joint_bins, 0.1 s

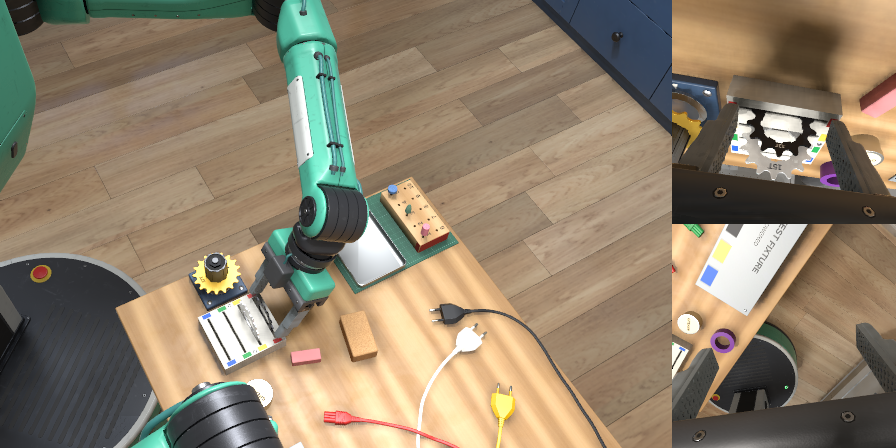R joints 91 48 -65 91 -89 115 -137, 614 -322 275, 0 0 -100, 0 -100 0, 110. L joints 88 24 -99 90 114 -72 -75, 546 3 46, -32 -31 -90, 71 -71 -1, 70. Torso joints 556. Camera 692 -464 1019, -8 55 -83, 97 25 7

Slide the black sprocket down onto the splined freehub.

128 128 128 128 128 128 128 255 128 128 128 128 128 128 128 163 128
